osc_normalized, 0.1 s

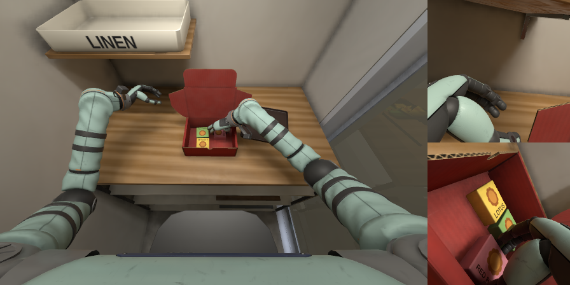R 515 -26 849, 28 0 -96, 0 100 0, 51, tips 13 7 104, 18 71 106, 3 71 105. L 570 218 1000, 21 -79 -57, -97 -25 0, 32, tips 13 -17 104, 18 -61 105, 3 -61 105. Base. Head 0 52. Camera 115 1 1389, 54 0 -84, 0 -100 0

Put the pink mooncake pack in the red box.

[0.000, 0.000, 0.000, 0.000, 0.000, 0.000, 0.07, -0.003, -0.050, 0.002, 0.004, 0.044, 0.001, 0.000, 0.024, 0.001, 0.000, 0.000, 0.000, 0.000, 0.000, 0.000, 0.20, 0.000, 0.000, 0.000, 0.000, 0.000, 0.000, 0.000, 0.000, 0.000, 0.000, 0.000, 0.000, 0.000, 0.000]
